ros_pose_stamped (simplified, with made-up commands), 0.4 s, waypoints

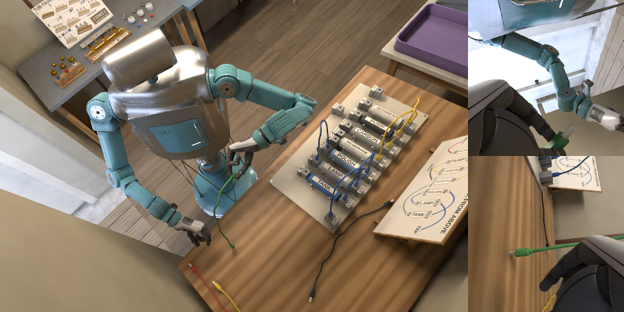R 527 26 84, 63 10 -77, 9 98 20, 17, tips 15 24 124, 15 70 125, 6 43 74. L 379 222 358, 72 -45 -53, 53 85 0, 3, tips 16 -33 124, 16 -58 125, 6 -45 63. Base. Camera 751 349 1147, -48 -13 -87, 9 98 -20
right_pose: {position: {x: 0.5266, y: 0.0263, z: 0.0844}, orientation: {x: 0.076, y: 0.938, z: 0.080, w: 0.328}}
right_gripper: {position: 0.0174}
right_thumb: {thumb_x: 0.0150, thumb_y: 0.0241, thumb_z: 0.1243}
right_index: {index_x: 0.0155, index_y: 0.0699, index_z: 0.1251}
right_middle: {middle_x: 0.0060, middle_y: 0.0431, middle_z: 0.0742}
left_pose: {position: {x: 0.3790, y: 0.2224, z: 0.3578}, orientation: {x: 0.241, y: 0.841, z: -0.132, w: 0.466}}
left_gripper: {position: 0.0032}
left_thumb: {thumb_x: 0.0164, thumb_y: -0.0333, thumb_z: 0.1241}
left_index: {index_x: 0.0165, index_y: -0.0584, index_z: 0.1253}
left_middle: {middle_x: 0.0064, middle_y: -0.0448, middle_z: 0.0631}
base: {forward: 0.0000, left: 0.0000, turn_left: 0.000}

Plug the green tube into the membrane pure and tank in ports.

right_pose: {position: {x: 0.5264, y: 0.0264, z: 0.0837}, orientation: {x: 0.073, y: 0.940, z: 0.076, w: 0.323}}
right_gripper: {position: 0.0183}
right_thumb: {thumb_x: 0.0156, thumb_y: 0.0232, thumb_z: 0.1247}
right_index: {index_x: 0.0154, index_y: 0.0693, index_z: 0.1251}
right_middle: {middle_x: 0.0057, middle_y: 0.0437, middle_z: 0.0746}
left_pose: {position: {x: 0.3981, y: 0.2106, z: 0.3198}, orientation: {x: 0.238, y: 0.842, z: -0.136, w: 0.465}}
left_gripper: {position: 0.0000}
left_thumb: {thumb_x: 0.0185, thumb_y: -0.0494, thumb_z: 0.1190}
left_index: {index_x: 0.0186, index_y: -0.0431, index_z: 0.1195}
base: {forward: -0.0003, left: 0.0002, turn_left: 0.000}
